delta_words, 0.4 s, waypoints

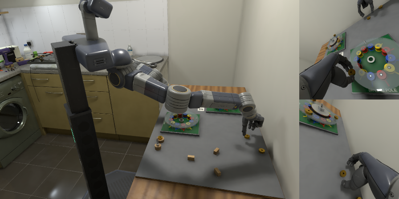R 454 646 867, 0 100 0, 76 0 65, 54, tips 15 12 125, 24 82 126, 6 81 125, -10 40 66, -22 39 60. L 118 629 1105, 0 100 0, -100 0 -10, 18, tips 15 -30 124, 23 -63 125, 6 -61 125, -10 -43 56, -22 -42 51. Base. Camera 707, -3 45 89, 100 6 0

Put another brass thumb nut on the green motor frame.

R down 5 close 10t500505500i500495500m500495500r500500500l500501499 L down 1 cw 17 close 15t501492498i500505499m501503498r500500500l500500500 B500500500
